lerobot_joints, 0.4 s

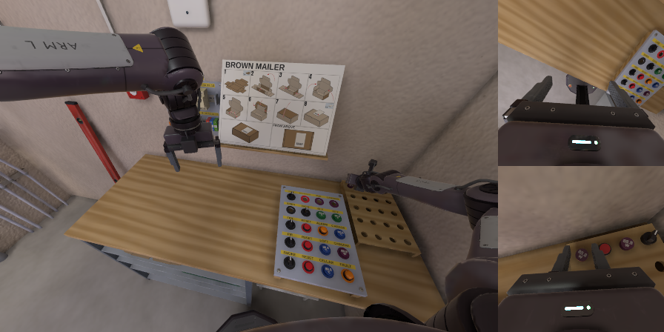R joints 76 66 -120 61 -12 -12 -56, 594 -644 91, 60 -38 -71, -53 -85 0, 40. L joints 132 14 -120 86 -75 41 157, 513 65 401, 0 0 -100, 0 -100 0, 110. Torso joints 868. Base. Camera 137 -18 734, 71 -13 -69, -18 -98 0
{"right_j1.pos": 76.1, "right_j2.pos": 65.9, "right_j3.pos": -119.9, "right_j4.pos": 60.7, "right_j5.pos": -11.8, "right_j6.pos": -12.2, "right_j7.pos": -55.9, "right_grip.pos": 37, "left_j1.pos": 131.9, "left_j2.pos": 13.5, "left_j3.pos": -119.9, "left_j4.pos": 86.2, "left_j5.pos": -75.1, "left_j6.pos": 41.5, "left_j7.pos": 157.3, "left_grip.pos": 100, "t1.pos": 868.1, "forward.pos": 0.0, "left.pos": 0.0, "turn_left.pos": 0.0}

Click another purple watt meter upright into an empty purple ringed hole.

{"right_j1.pos": 71.4, "right_j2.pos": 62.4, "right_j3.pos": -119.7, "right_j4.pos": 56.0, "right_j5.pos": -8.7, "right_j6.pos": -11.2, "right_j7.pos": -54.0, "right_grip.pos": 37, "left_j1.pos": 131.9, "left_j2.pos": 13.6, "left_j3.pos": -119.8, "left_j4.pos": 86.3, "left_j5.pos": -75.1, "left_j6.pos": 41.4, "left_j7.pos": 157.3, "left_grip.pos": 100, "t1.pos": 868.1, "forward.pos": 0.0, "left.pos": 0.1, "turn_left.pos": 0.0}
